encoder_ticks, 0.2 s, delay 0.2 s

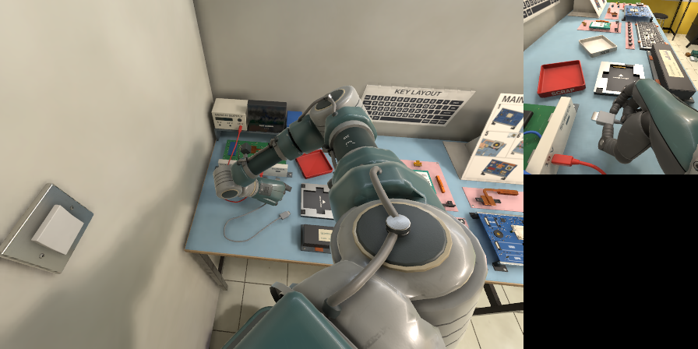R joints 63 50 -110 95 58 -103 -140, 383 -372 46, 25 -50 -83, -87 -50 3, 7, tips 18 30 107, 18 61 108, 7 44 66, -10 41 59, -21 41 53. Torso joints 809. Base. Head -42 55. Camera 107 -53 719, 42 -38 -82, -67 -74 0
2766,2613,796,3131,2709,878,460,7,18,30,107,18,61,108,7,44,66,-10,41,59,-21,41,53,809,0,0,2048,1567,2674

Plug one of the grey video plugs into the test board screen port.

2764,2621,762,3102,2631,944,378,0,18,33,105,19,57,107,7,44,67,-10,41,59,-21,41,54,809,0,0,2048,1567,2674
